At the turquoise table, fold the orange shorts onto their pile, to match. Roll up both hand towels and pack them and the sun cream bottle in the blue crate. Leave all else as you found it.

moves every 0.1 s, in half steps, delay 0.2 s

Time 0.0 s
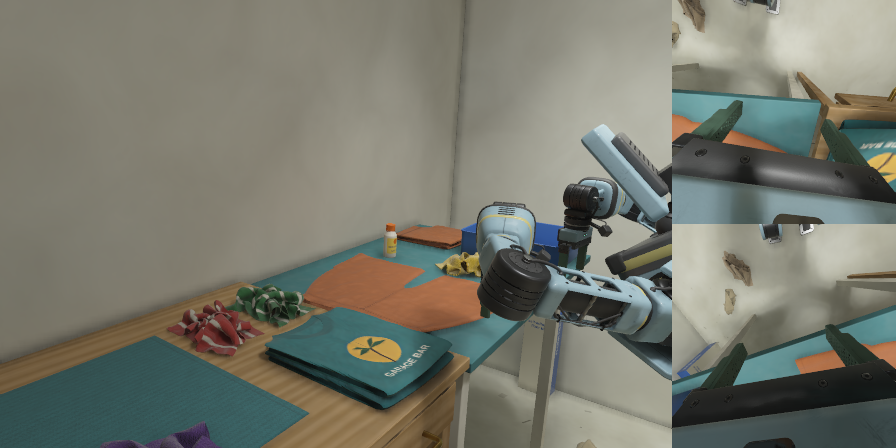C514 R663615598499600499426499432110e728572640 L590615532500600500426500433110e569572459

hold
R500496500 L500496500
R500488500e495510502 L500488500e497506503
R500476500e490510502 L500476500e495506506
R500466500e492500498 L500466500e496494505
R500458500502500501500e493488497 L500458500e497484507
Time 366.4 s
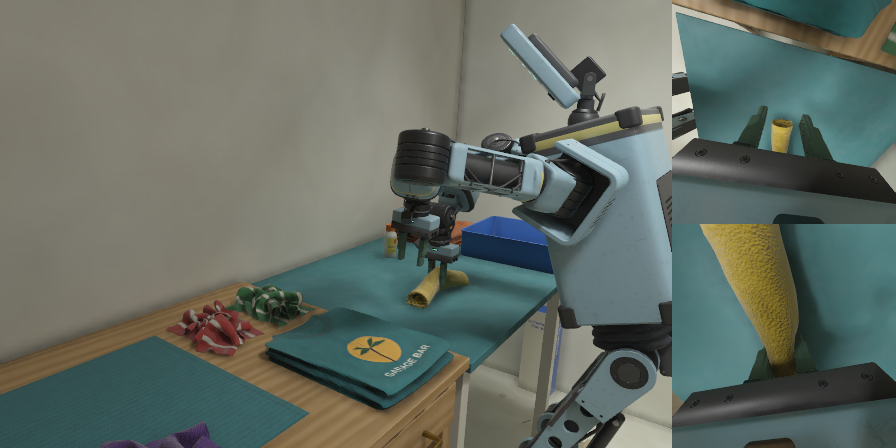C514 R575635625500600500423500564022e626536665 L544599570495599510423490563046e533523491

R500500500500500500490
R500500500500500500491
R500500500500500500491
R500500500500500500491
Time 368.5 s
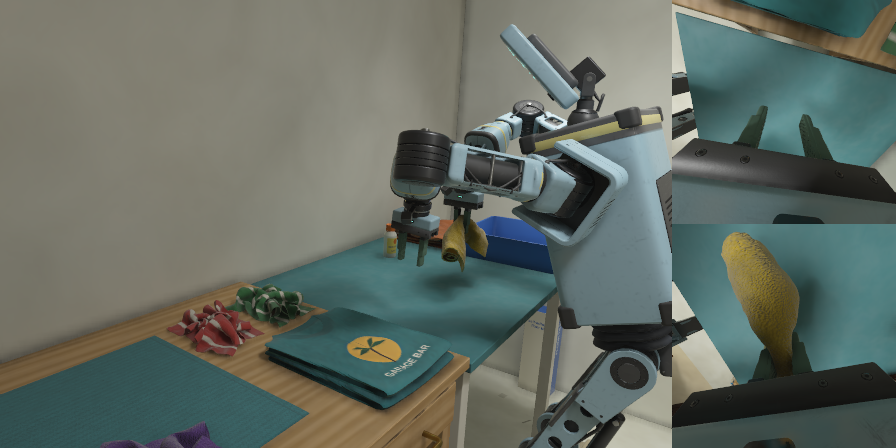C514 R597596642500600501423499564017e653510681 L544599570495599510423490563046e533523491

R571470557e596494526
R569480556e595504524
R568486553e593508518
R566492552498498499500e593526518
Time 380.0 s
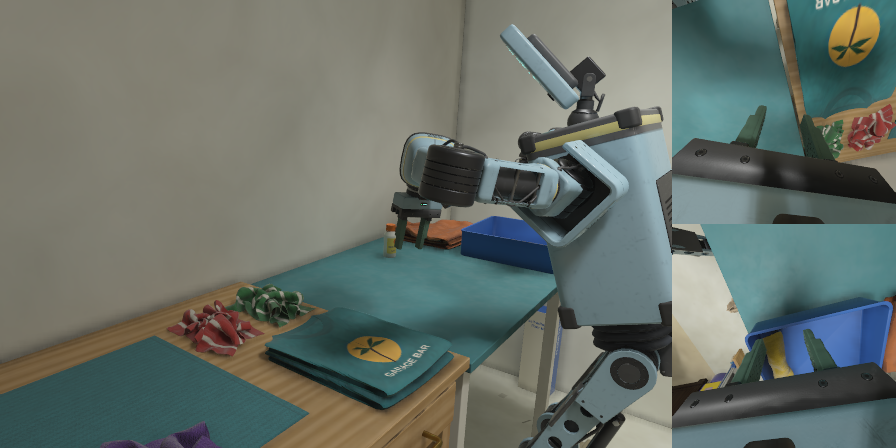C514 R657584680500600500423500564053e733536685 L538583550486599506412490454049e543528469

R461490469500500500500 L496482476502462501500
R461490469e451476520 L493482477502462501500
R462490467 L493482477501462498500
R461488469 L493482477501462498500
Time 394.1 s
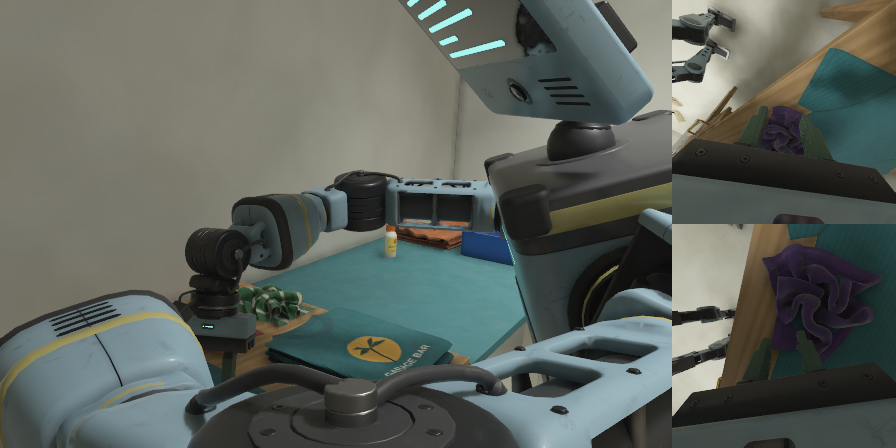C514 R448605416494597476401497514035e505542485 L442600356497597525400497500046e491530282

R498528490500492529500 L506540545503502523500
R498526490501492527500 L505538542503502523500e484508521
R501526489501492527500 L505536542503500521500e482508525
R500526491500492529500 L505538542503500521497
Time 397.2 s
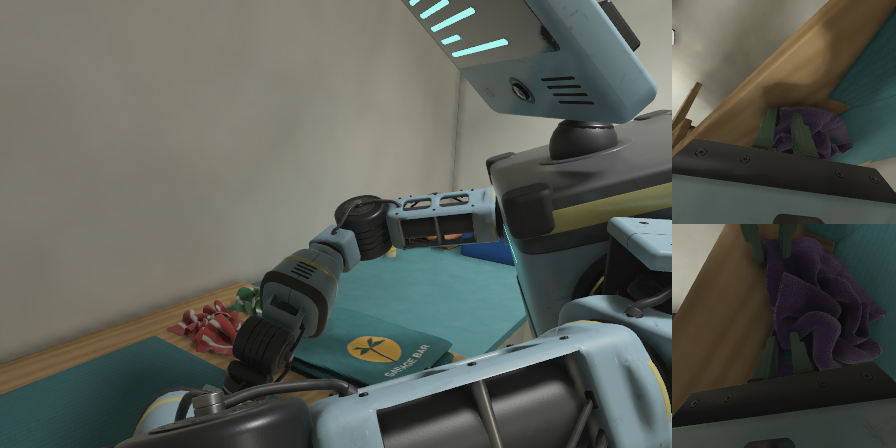C514 R447633409463588471408461497013e507554485 L444636384475592529403474501015e477544304

L490510502
R495502502501500498495 L493508501
R496504500 L496508500
hold
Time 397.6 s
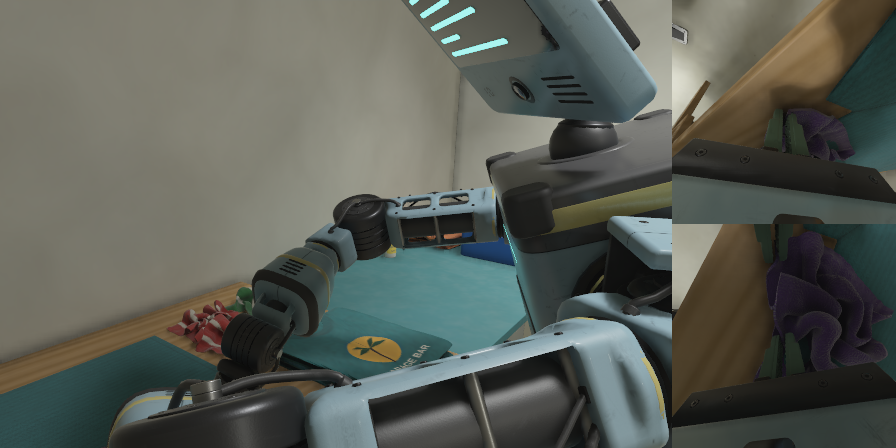C514 R446633409468590471406465497004e506553483 L442636384481594529402480500006e476544306

hold
L496508500500500500500
hold
hold
R499494502 L496500498
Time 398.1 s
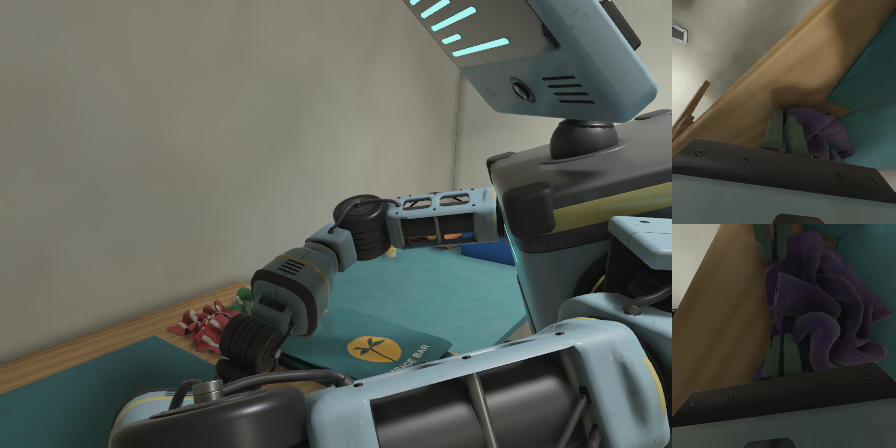C514 R445633409468590471406466497003e506553482 L442636384481594530402480500006e476544306

R499484502 L496490498
R498476504 L497482497e500484496
R499472506 L499476497500500500495e501480494
R500470509 L500472496e503482493
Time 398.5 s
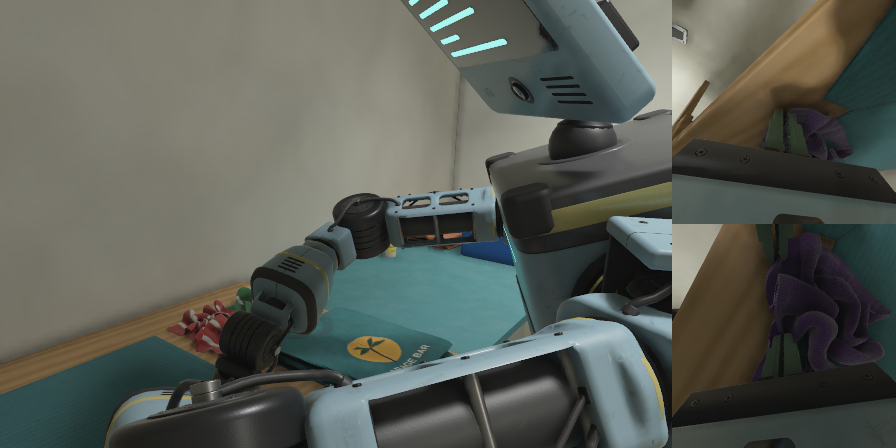C514 R445632410468590471406466497003e506553483 L441635384481594530402480500005e476544306

R500470509 L498470495
R499470511 L496470494
R502474514 L497472492
R501468516 L495468491
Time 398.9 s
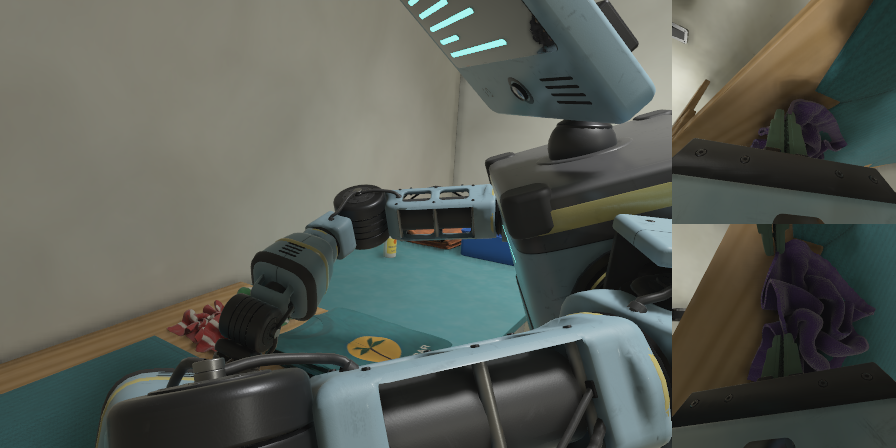C514 R445625411468590471406465497003e506549486 L441629383481594530402480500003e477539304

R501470516 L498470490
R501480512 L498480495
R501494503
hold
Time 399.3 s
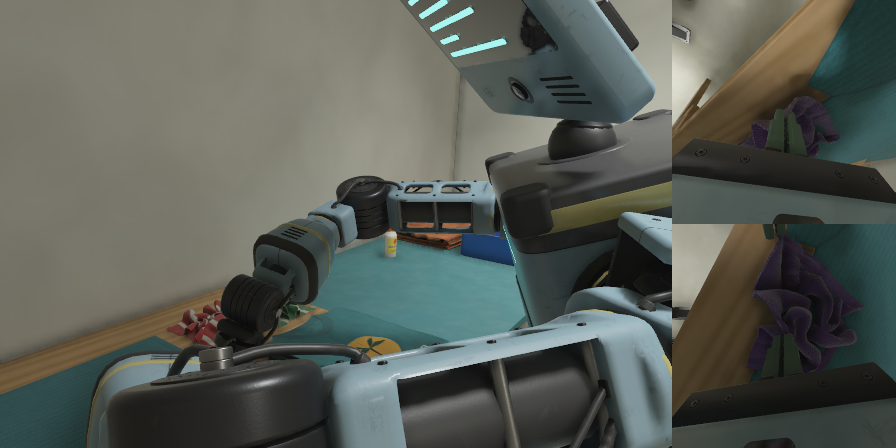C514 R445619415468590471406466497003e507545489 L440623381481594530402480500003e478537301

hold
hold
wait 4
R497482512504504502500 L502478495497502507500
R496462523505510502500 L502456490492502512500
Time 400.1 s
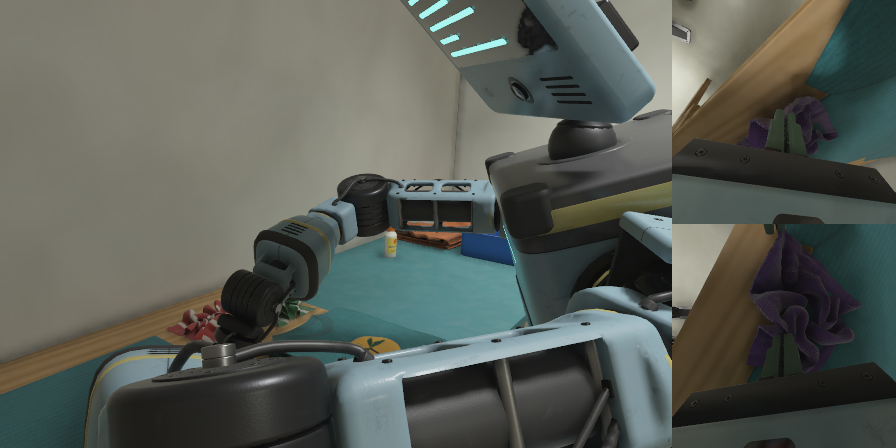C514 R445618415468590471406466497003e507544490 L440622381481594530402480500003e478536301

R495450526507512503500 L501444487492502514500e509460489
R497454525508512502500 L501448487492504514500
R494454522510512502500 L499448488490504513500
R495454520509512504500 L496448489490502513500
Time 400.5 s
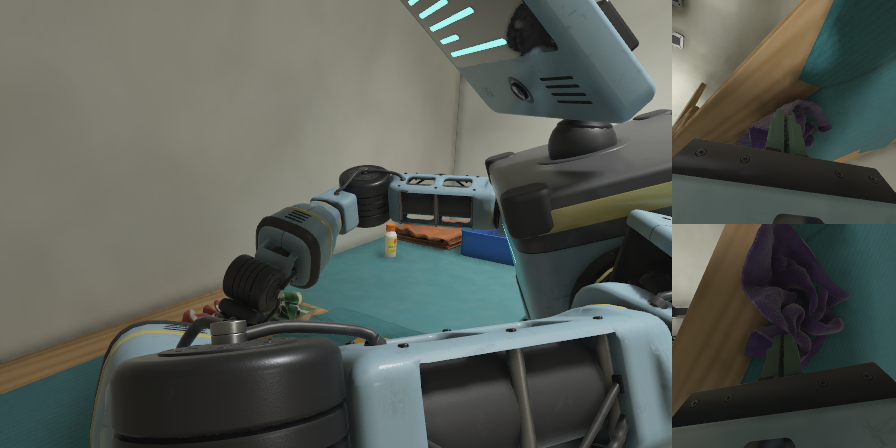C514 R445612419465591476407464501003e508540492 L440615379475593526404474503003e480531299

R496452518509512504500 L494446493492502514500
R499452517507512503500 L496446494492504514500
R500452513506510505500 L495448496492502512500e507470499
R499450513506508507500 L495450498495502511500e508466502
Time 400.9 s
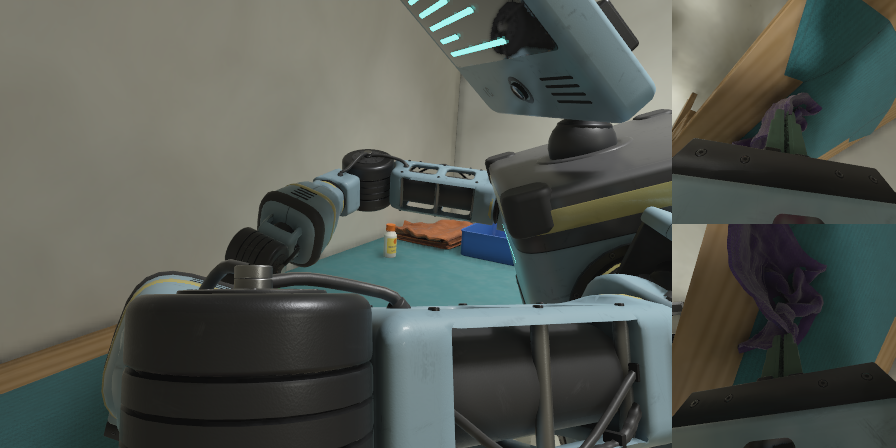C514 R444602423461591486408462506003e509532492 L439603377466592521407464507003e482525297

R499450511506508507500 L494450499496502509500e508470502
R499448511506508507500 L494448499496502509500e509478495
R498450508506506507500e506462496 L493450501496502509500e507480499
R500452509506506507500 L493450501496502509500e506478501
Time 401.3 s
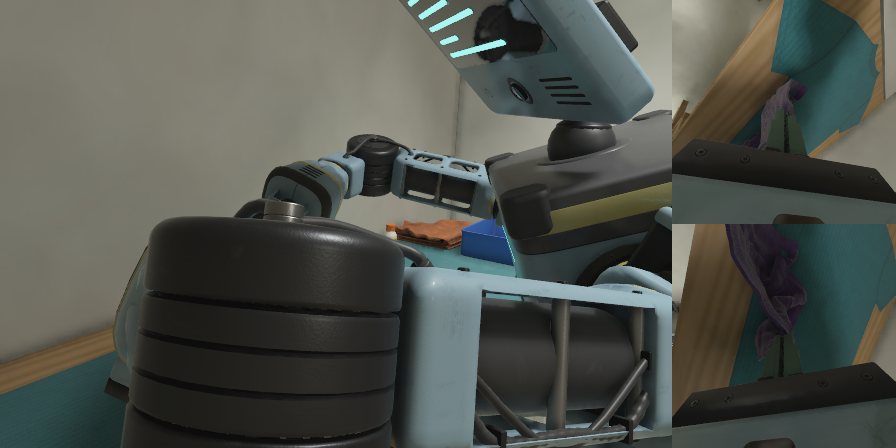C514 R443590426456589493411457511003e510523493 L438590377459589517410457510003e484517296

R499446506507508508500 L489446504496502509500e505476502
R499446506507508508500 L489450504496502509500e505478504
R500450504506506507500e503478493 L489452506496502509500e506476507
R500452504506506507500e507478499 L489456506497502507500e506478507
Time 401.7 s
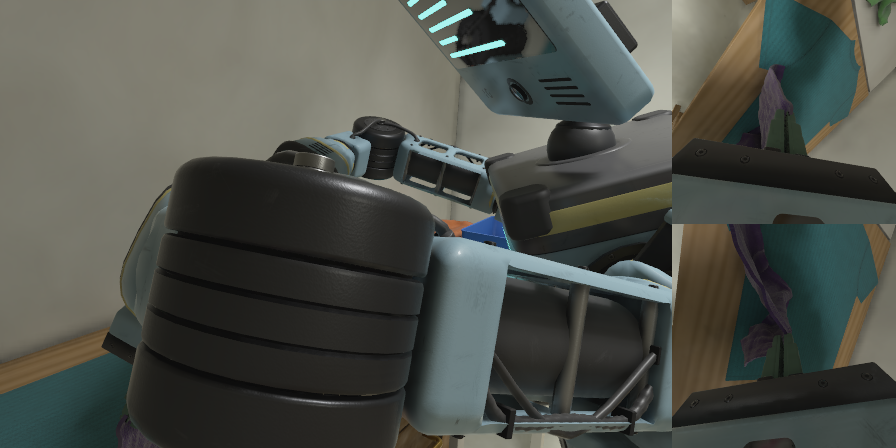C514 R443580428451587499413452513003e512517492 L437581377454587515413452513003e485514297

R500472504e503486497 L494474504
Re503488497 L497484503501500503500
R500502500 L500500500
hold
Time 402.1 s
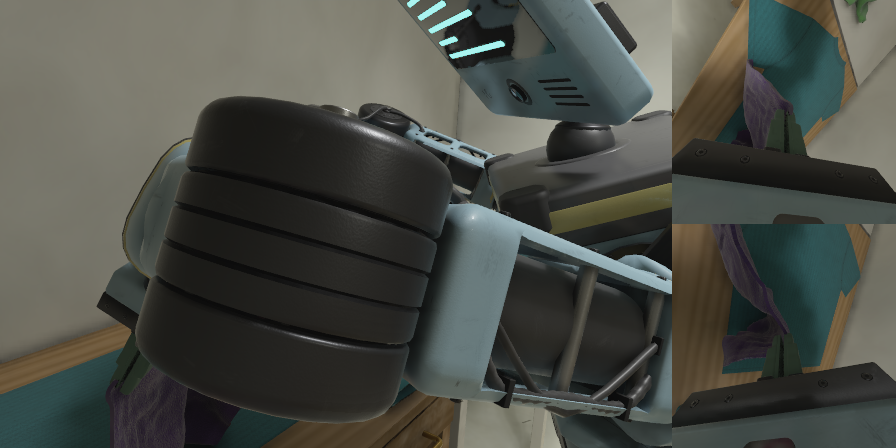C514 R443570429448585504416448515003e513512491 L434572378450585514416448515003e486510298

hold
hold
hold
hold
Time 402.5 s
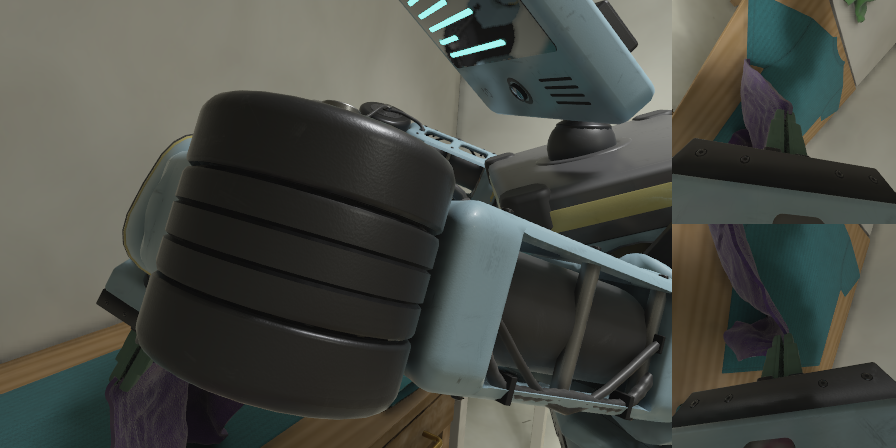C514 R443571429448585504416448515003e513512491 L434572378450585514416448514003e486510298

hold
hold
hold
hold
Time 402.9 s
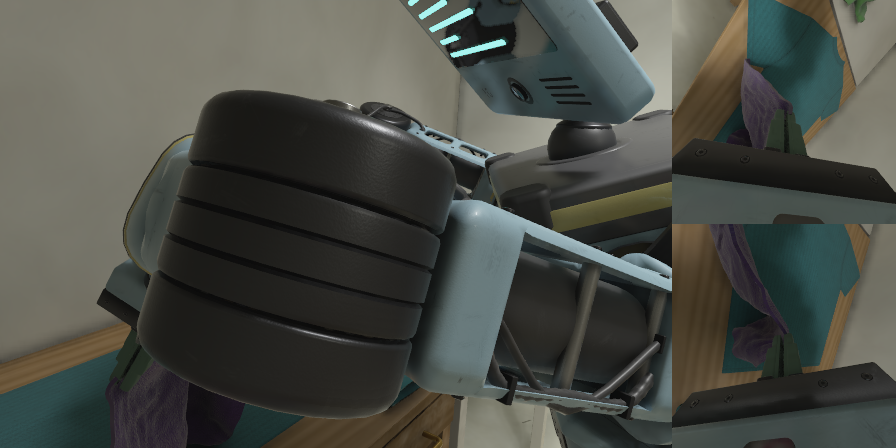C514 R443571429448585504416448515003e513512491 L434572378450585514416448514003e486510298

hold
hold
hold
hold
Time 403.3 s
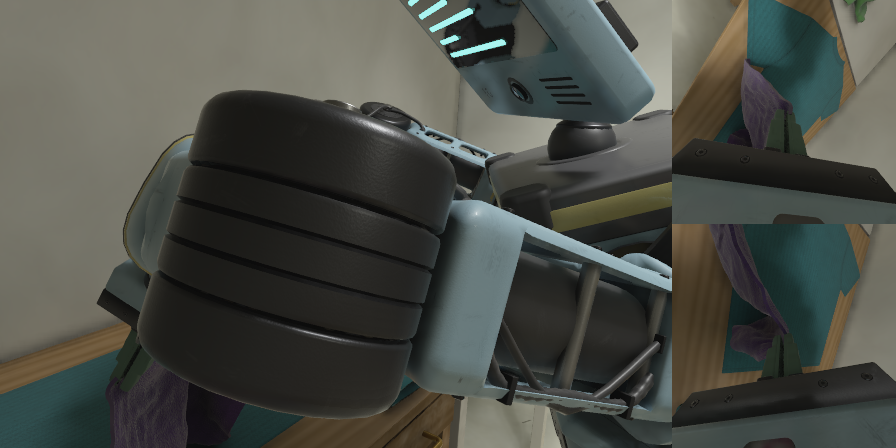C514 R443571429448585504416448515003e513512491 L434572378450585514416448514003e486510298

hold
hold
hold
hold
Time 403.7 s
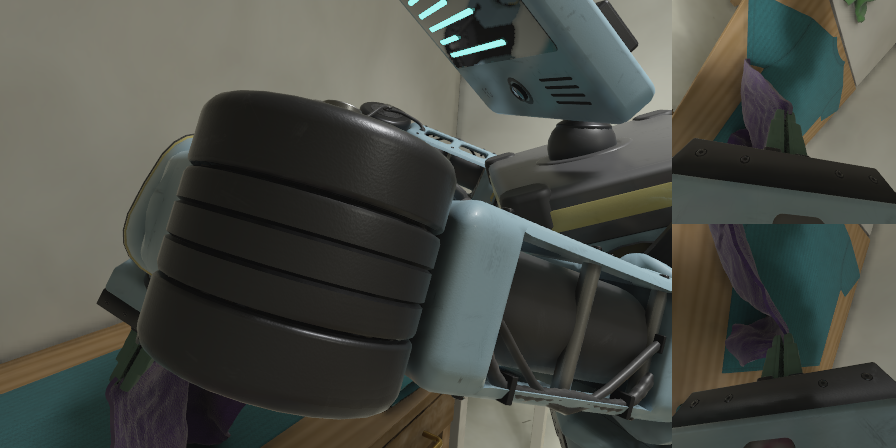C514 R443571429448585504416448515003e513512491 L434572378450585514416448514003e486510298

hold
hold
hold
hold
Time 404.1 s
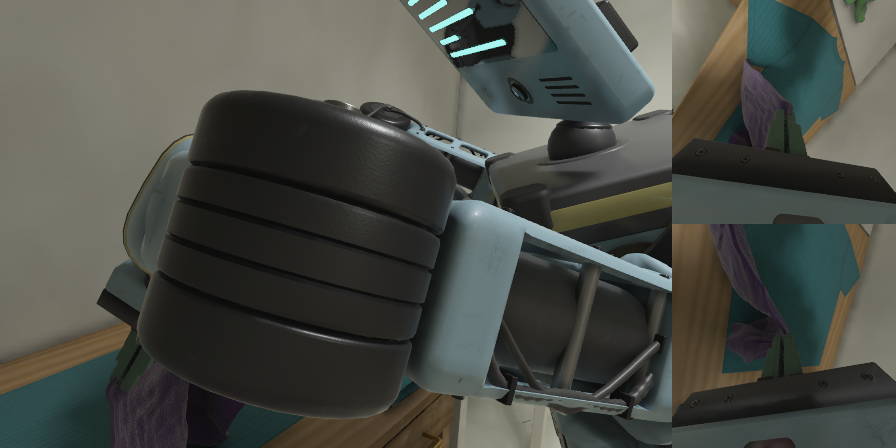C514 R443571429448585504416448515003e513512491 L434572378450585514416448514003e486510298

hold
hold
hold
hold
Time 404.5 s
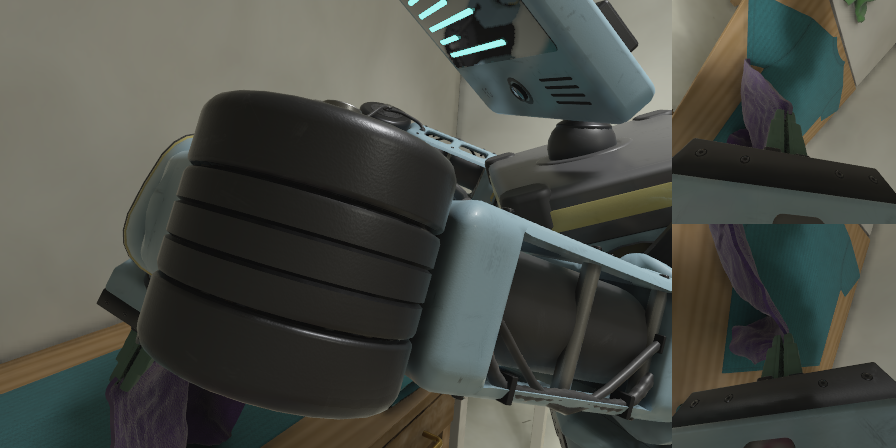C514 R443571429448585504416448515003e513512491 L434572378450585514416448514003e486510298

hold
hold
hold
hold
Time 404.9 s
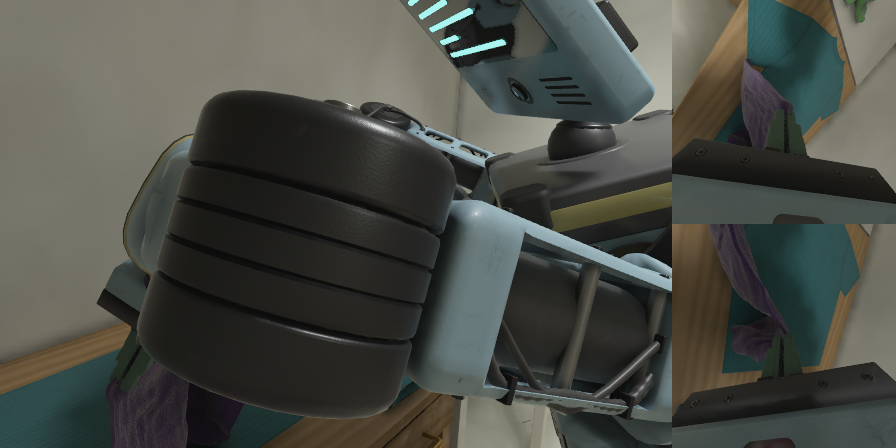C514 R443571429448585504416448515003e513512491 L434572378450585514416448514003e486510298

hold
hold
hold
hold
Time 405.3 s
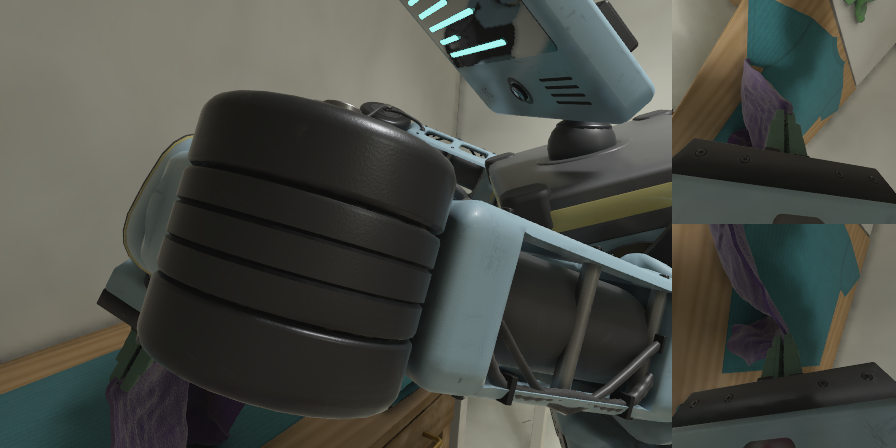C514 R443571429448585504416448515003e513512491 L434572378450585514416448514003e486510298

hold
hold
hold
hold
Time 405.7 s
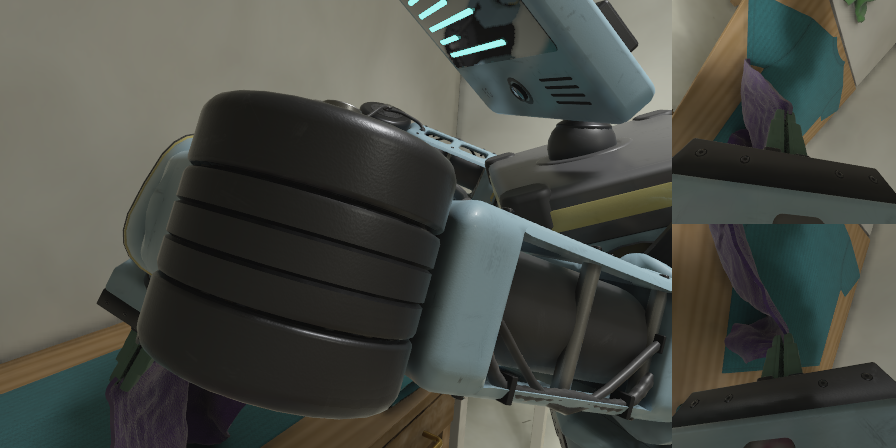C514 R443571429448585504416448515003e513512491 L434572378450585514416448514003e486510298

hold
hold
hold
hold
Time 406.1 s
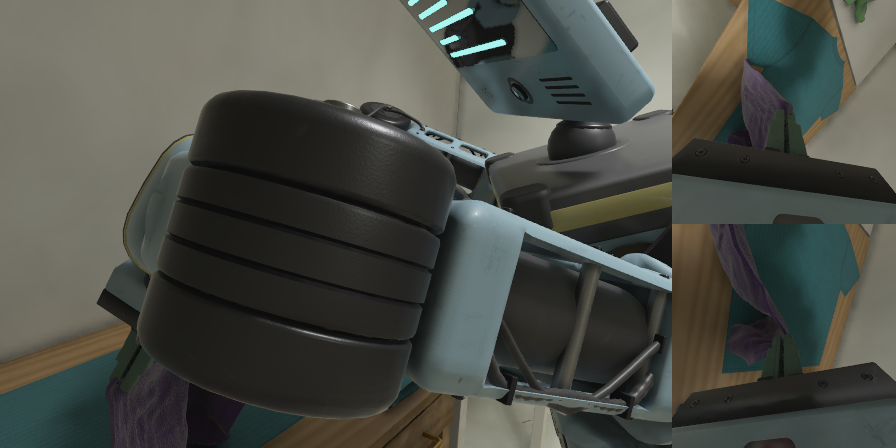C514 R443571429448585504416448515003e513512491 L434572378450585514416448514003e486510298

hold
hold
hold
hold
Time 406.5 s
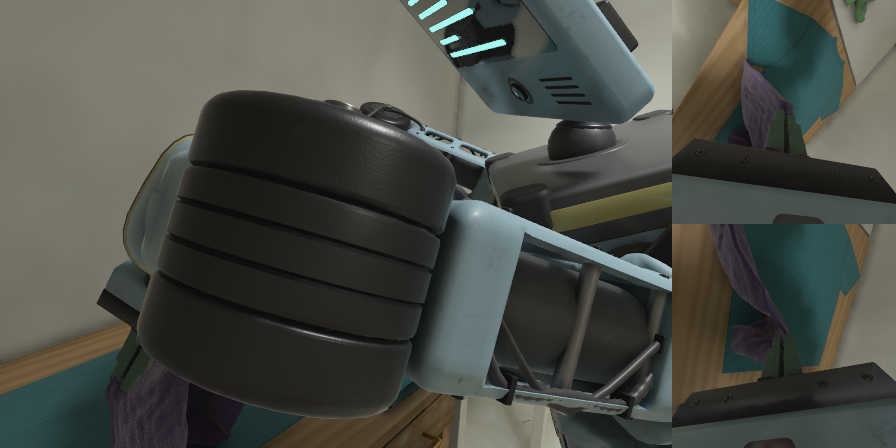C514 R443571429448585504416448515003e513512491 L434572378450585514416448514003e486510298

hold
hold
hold
hold
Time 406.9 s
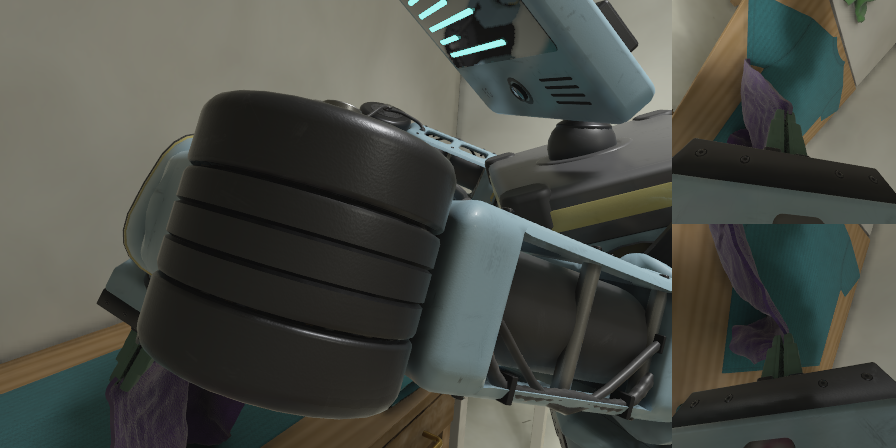C514 R443571429448585504416448515003e513512491 L434572378450585514416448514003e486510298

hold
hold
R501496503 L500496500499500502500
R502474510502502505500 L501476507499500506500
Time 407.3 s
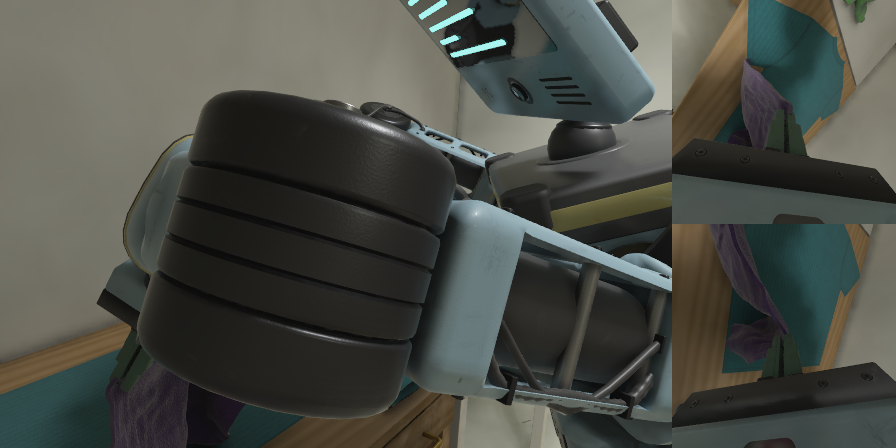C514 R443571429448585504416448515003e513512491 L434572378450585514416448514003e486510298

R506452516504502511500 L504452515501500512500
R509440519505504513500 L505440518500500513500
R511440520505504513500 L505440518500500513500
R508440521505504513500 L505442518500500513500
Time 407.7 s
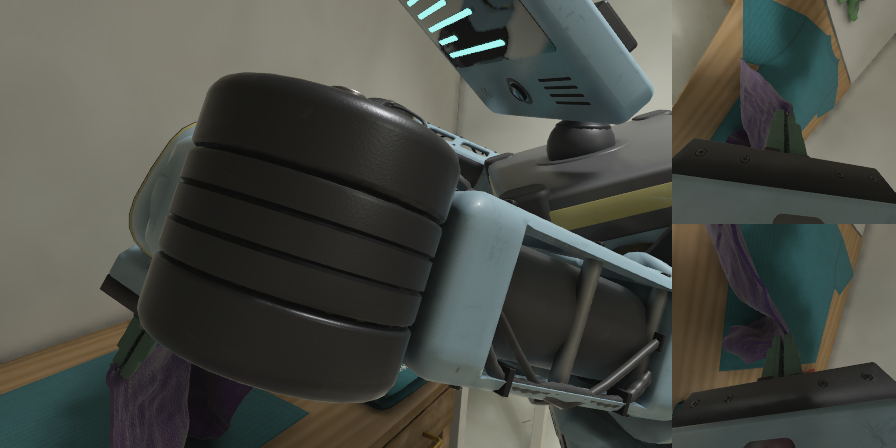C514 R444566431445583506418445515003e515509493 L435567380446583514418444514003e487508298

R508442521503502512500 L504442520500502513500e511470509
R511442520503502512500 L505442518500500513500e512468512
R511442520505504513500 L507442519501500516500e512470512
R511442518505504513500 L508442517501500516500
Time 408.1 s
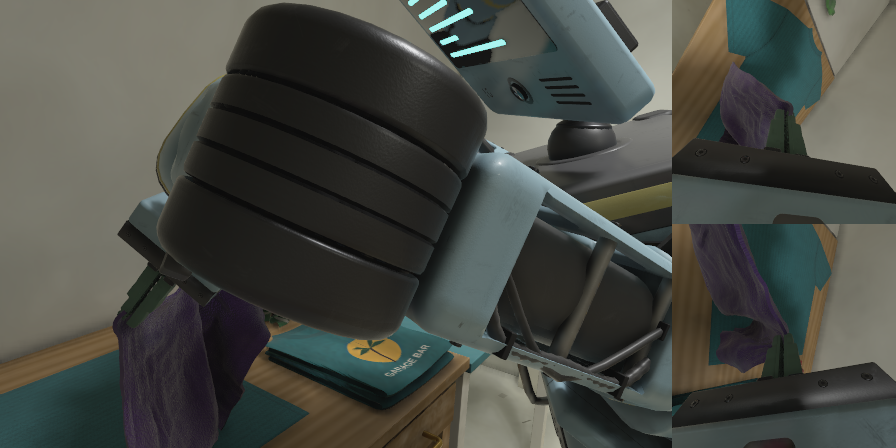C514 R445553435437577510424437515003e520503496 L436554384438577515424437515003e489502300

R511442518505504513500 L509444515500500513500
R512444517505504513500e527470508 L509444515500500513500
R514444517505504513500 L510444518500500513500e505486509
R516444518505502513500 L510444516502502514500e499498506
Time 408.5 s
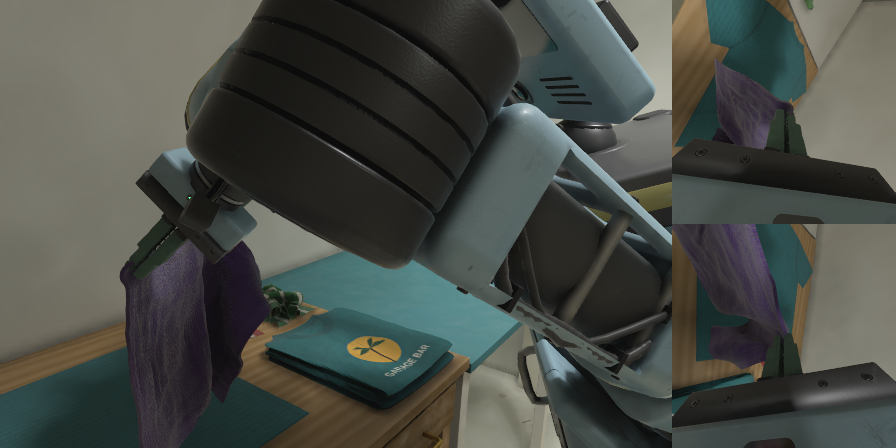C514 R448541439430570514431429515003e525498499 L437541387430570515431429514003e491496303

R515444516503502512500 L510446516502502514500
R515444516503502512500 L510444516502502514500
R517444516503502512500 L512444517503500512500e504488511
R516446518502502514500 L513446515503500512500e498496510
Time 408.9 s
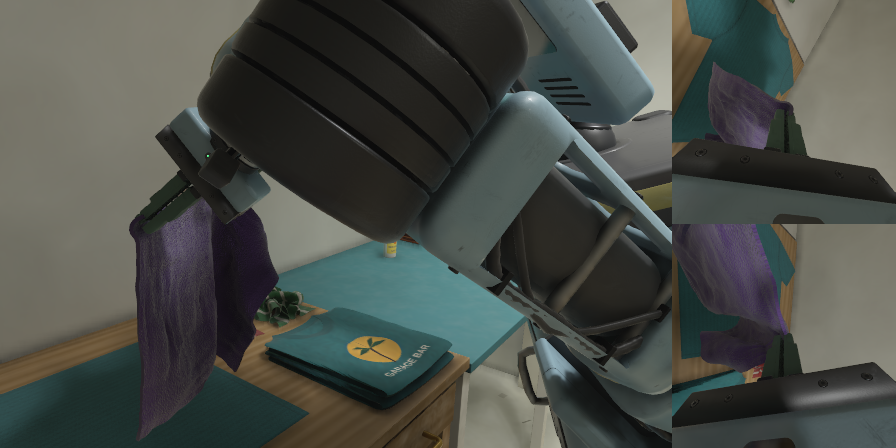C514 R451527443424562517439422514003e532491502 L440528391423562517440421514003e492493305

R514446517502502514500 L513446515502502514500e498496510
R515446516505500513500 L512444517502502514500e499494511
R517448516505500513500e519496515 L512448517503500512500e496498514
R518446519503502512500e514504517 L514446517504500515500
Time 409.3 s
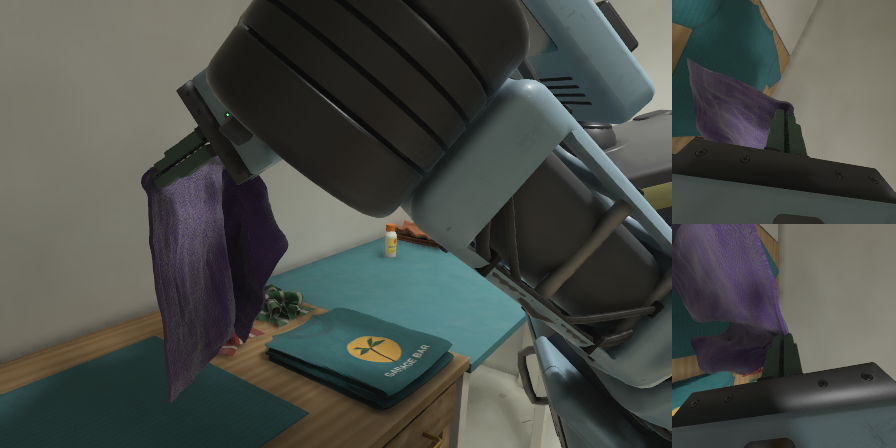C514 R455515447418554519448416513003e538488504 L443516395418554519448416512003e492492307

R518446519503502512500e515502516 L516446518504502515500
R518450519503502512500e513504515 L515448516502502514500e500492513
R518450515503502512500e509508515 L516450514503502512500e493500515
R510468511503502508500e502508510 L509470509e495500511
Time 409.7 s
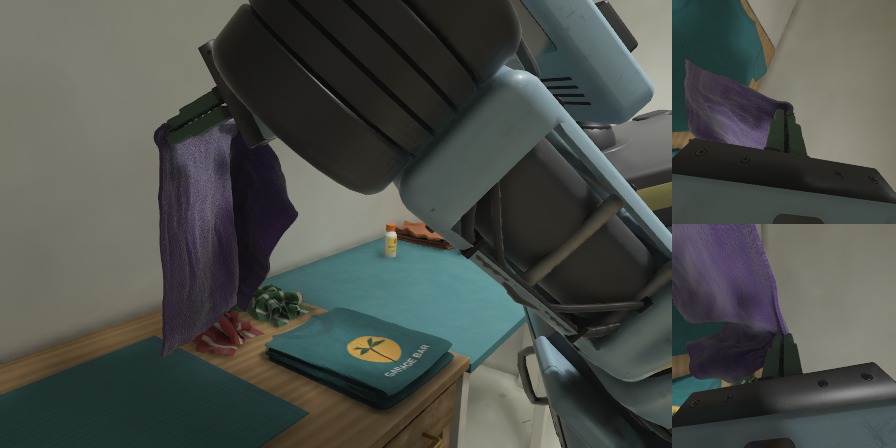C514 R458504451413545521456411510003e541489508 L446505399413545521456411511003e492490310

Re500504504 L501490503501500503500e498500504
hold
hold
R500500500499500502500
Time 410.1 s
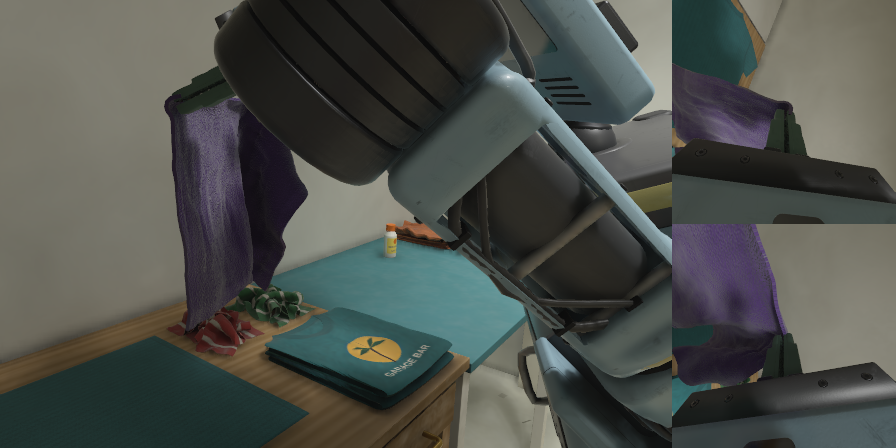C514 R460498453412541522460409510003e542490509 L447499400411541522460409510003e492490311

R500500500
hold
hold
hold
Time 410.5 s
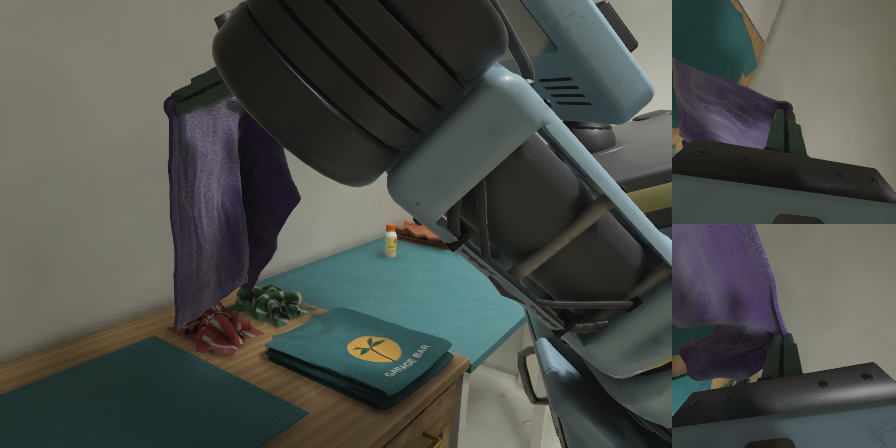C514 R460498452411541522461409510003e542490509 L447499400411541522460409510003e492490311

hold
hold
hold
hold
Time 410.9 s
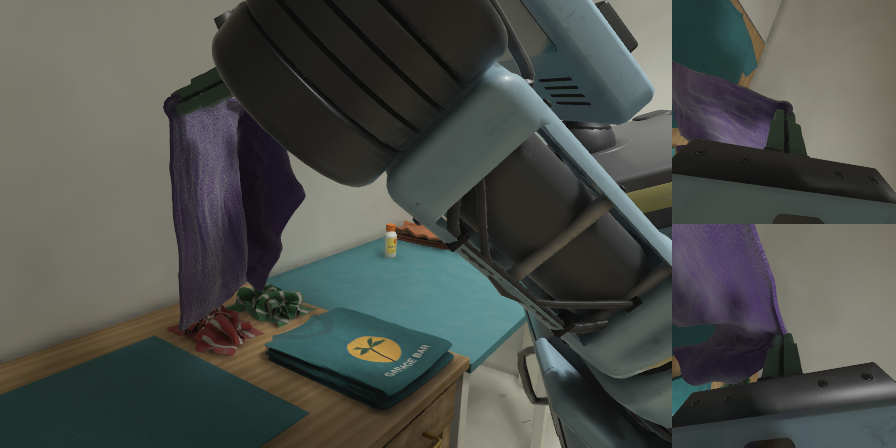C514 R460498452411541522461409510003e542490509 L447499400411541522460409510003e492490311

hold
hold
hold
hold
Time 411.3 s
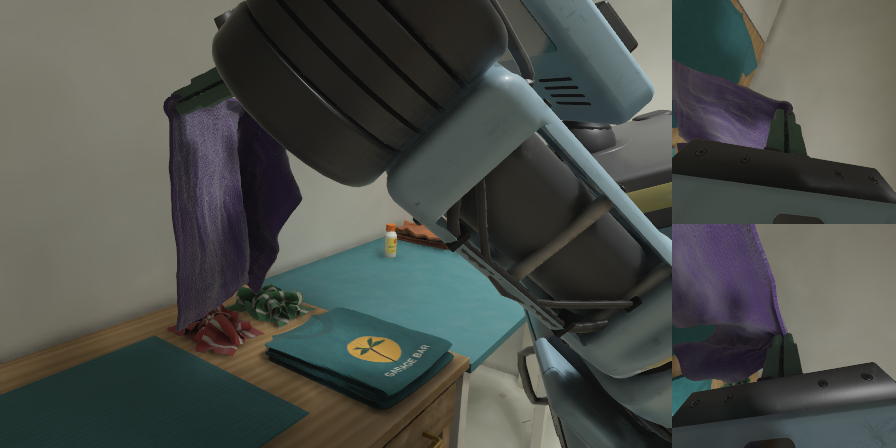C514 R460498452411541522461409510003e542490509 L447499400411541522460409510003e492490311

hold
hold
hold
hold
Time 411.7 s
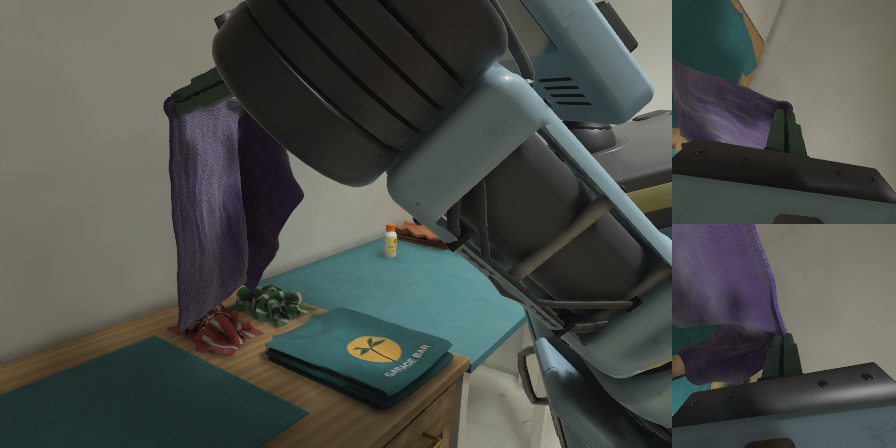C514 R460498452411541522461409510003e542490509 L447499400411541522460409510003e492490311

hold
hold
hold
hold
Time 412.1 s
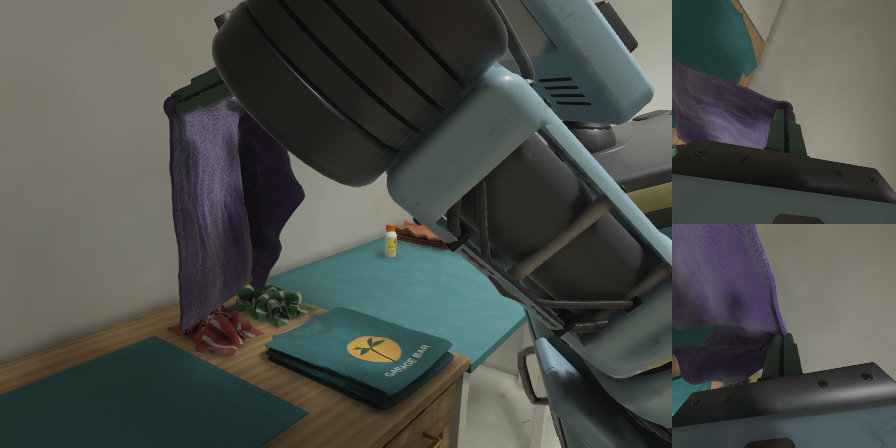C514 R460498452411541522461409510003e542490509 L447499400411541522460409510003e492490311

hold
hold
hold
hold
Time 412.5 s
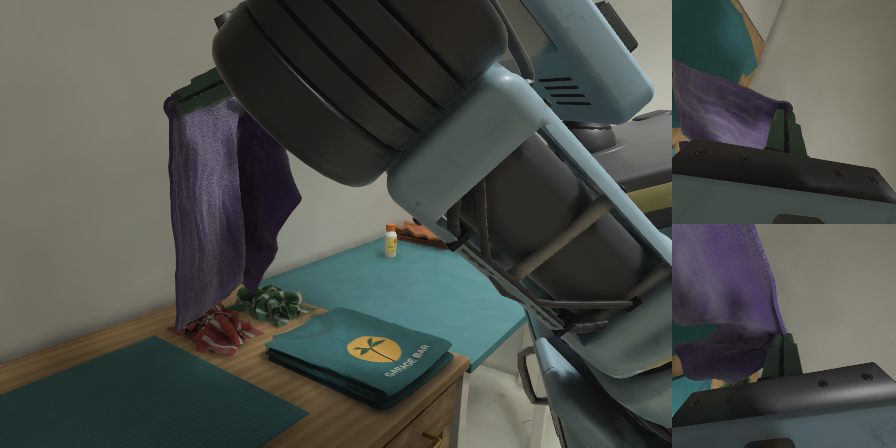C514 R460498452411541522461409510003e542490509 L447499400411541522460409510003e492490311

hold
hold
hold
hold
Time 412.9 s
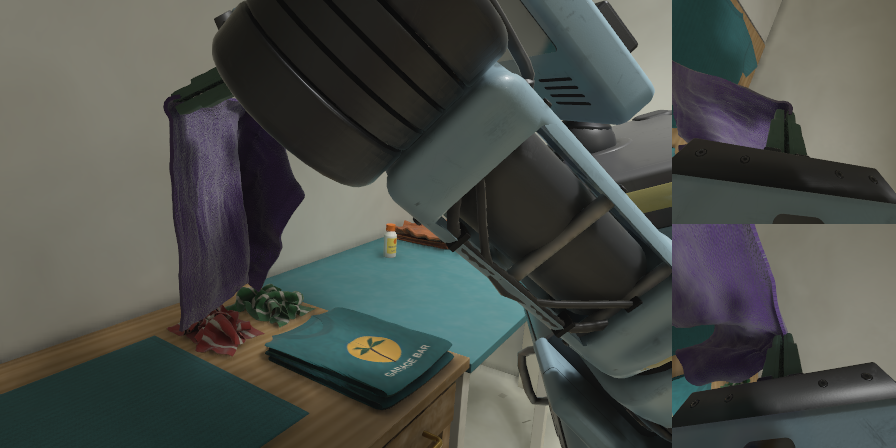C514 R460498452411541522461409510003e542490509 L447499400411541522460409510003e492490311

hold
hold
hold
hold
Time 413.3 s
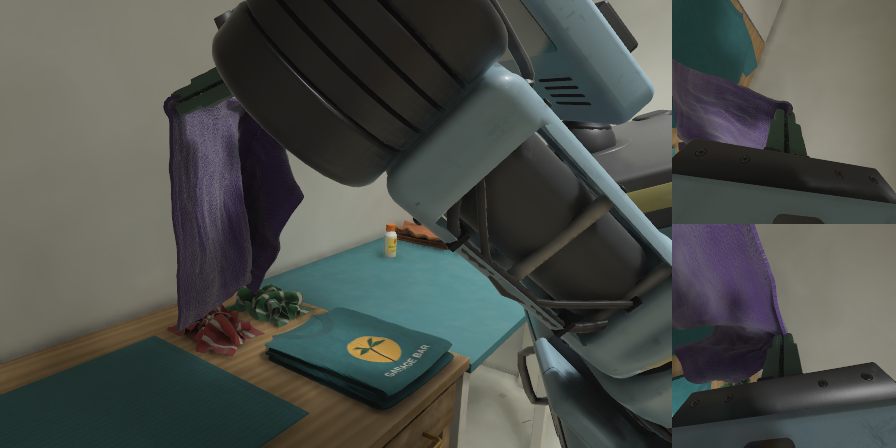C514 R460498452411541522461409510003e542490509 L447499400411541522460409510003e492490311

hold
hold
hold
hold
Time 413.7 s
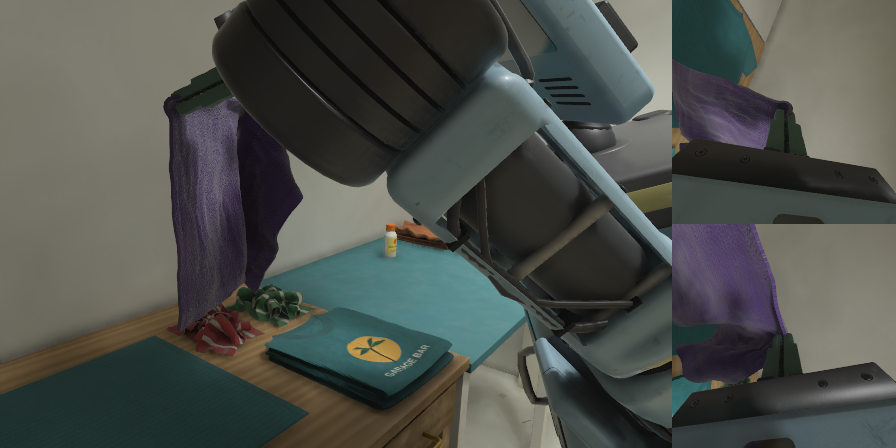C514 R460498452411541522461409510003e542490509 L447499400411541522460409510003e492490311

hold
hold
hold
hold
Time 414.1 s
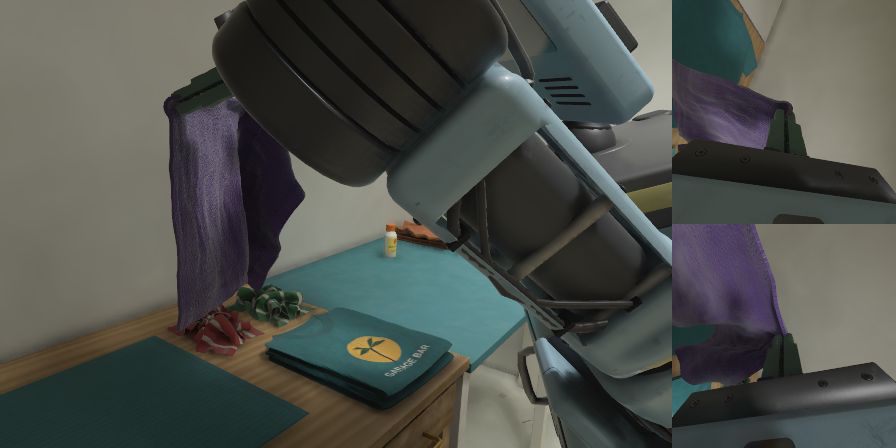C514 R460498452411541522461409510003e542490509 L447499400411541522460409510003e492490311

hold
hold
hold
hold
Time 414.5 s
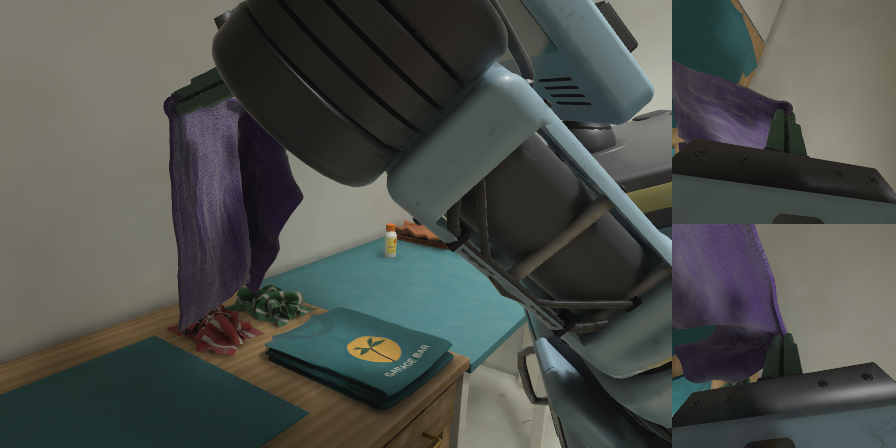C514 R460498452411541522461409510003e542490509 L447499400411541522460409510003e492490311

hold
hold
hold
B500499500
B499498499
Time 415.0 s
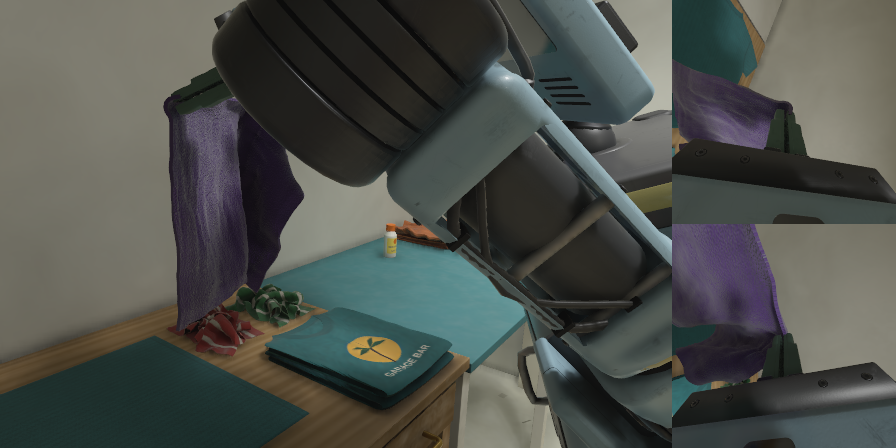C514 R460498452411541522461409510003e542490509 L447499400411541522460409510003e492490311

B499496498
B498494498
B498492497
B497490496
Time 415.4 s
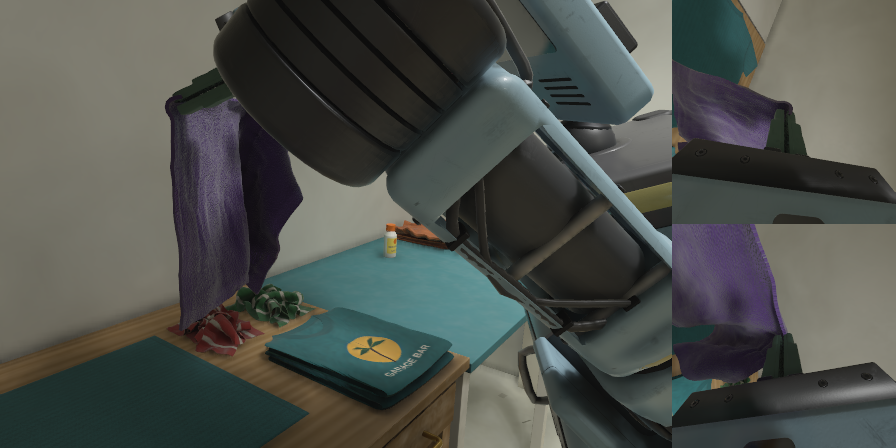C514 R460498453411541522461409510003e542490510 L447499401412541523460409510003e492490312

B497487495
B496485495
B496484494
B495482493
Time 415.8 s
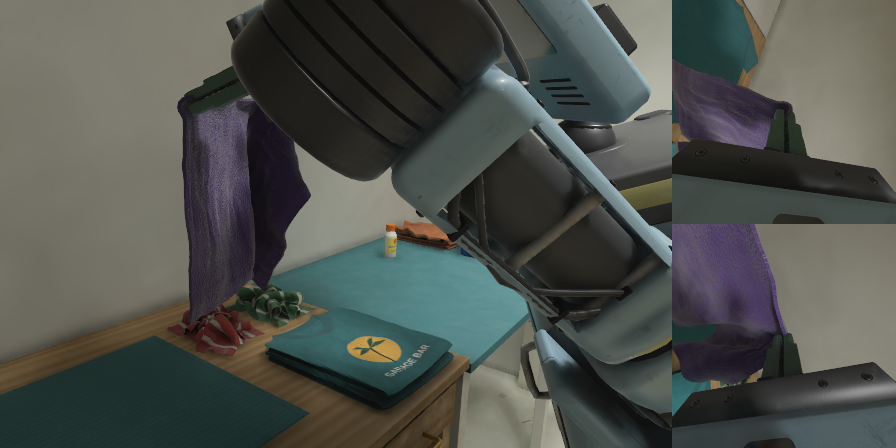C514 R464498459412541523461409510003e547490516 L450499407412541524461409510003e494490319

B495480492
B494478492
B493476492
B493474491
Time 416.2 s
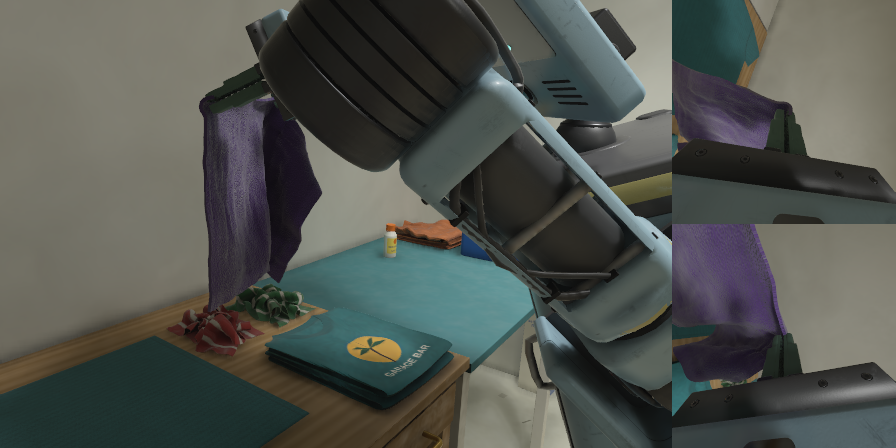C514 R469498469412541525461409511003e554490524 L454499417412541526461409511003e496490329

B493473490
B492472489
B492470489
B491469488
